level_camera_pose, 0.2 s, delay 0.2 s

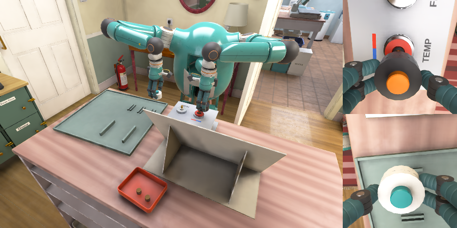R -67 480 815, -1 100 1, -41 0 -91, 42, tips 0 -29 144, 12 29 146, -12 30 146. L 150 461 687, 0 100 0, 41 0 91, 42, tips 0 29 145, 12 -30 146, -12 -30 146. Base. Camera 1460, 1 60 80, 100 -1 0
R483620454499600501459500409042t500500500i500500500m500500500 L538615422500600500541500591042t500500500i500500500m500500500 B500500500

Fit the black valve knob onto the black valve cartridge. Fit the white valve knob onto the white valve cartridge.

R483620454499600501459500409027t500532487i500474492m500472491 L534620423499600500541500591027t500467486i500528491m500528491
